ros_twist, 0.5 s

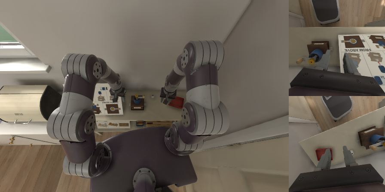R 341 -234 1035, 0 1 -100, 37 93 1, 40. L 431 80 1015, -1 1 -100, 37 93 1, 42. Camera 10 -15 1702, 51 -10 -85, -20 -98 0

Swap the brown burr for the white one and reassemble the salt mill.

right_twist: {linear: {x: 0.067, y: -0.106, z: -0.033}, angular: {x: 0.01, y: 0.01, z: -0.73}}
right_gripper: {position: 0.040}
left_twist: {linear: {x: 0.061, y: -0.195, z: -0.039}, angular: {x: 0.01, y: 0.00, z: -0.73}}
left_gripper: {position: 0.042}
